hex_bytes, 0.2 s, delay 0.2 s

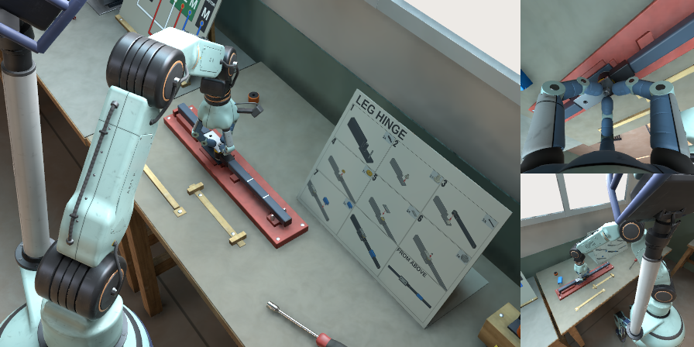R -91 1094 1098, 0 100 -1, -53 -1 -85, 16, tips 0 -16 132, 14 8 133, -14 8 133. Base. Camera 1996, 0 74 68, 100 -1 0

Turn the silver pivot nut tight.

800800800800800800EC78008407FE7CB7DA80182C7DD800800800800
